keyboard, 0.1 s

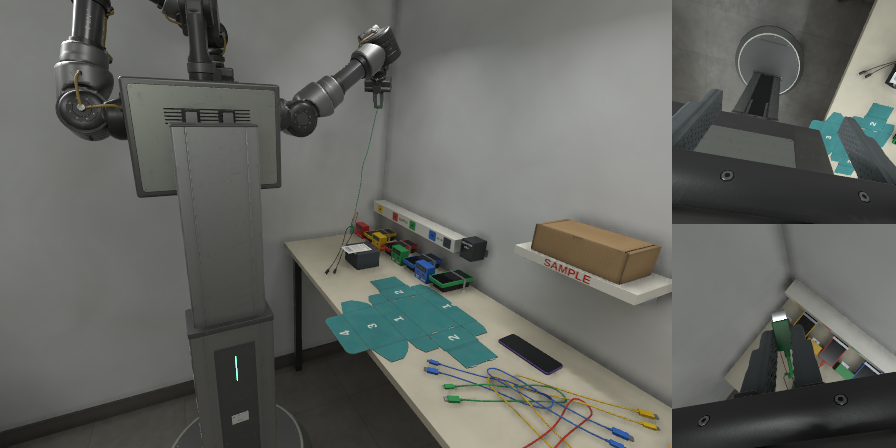R 188 -16 1609, 13 86 50, 97 0 -25, 15. L -382 14 1159, 0 100 0, 90 0 43, 110. Base. Camera 653, 1 32 95, 100 -3 0

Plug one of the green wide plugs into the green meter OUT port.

R> d1 r8 w1 x15
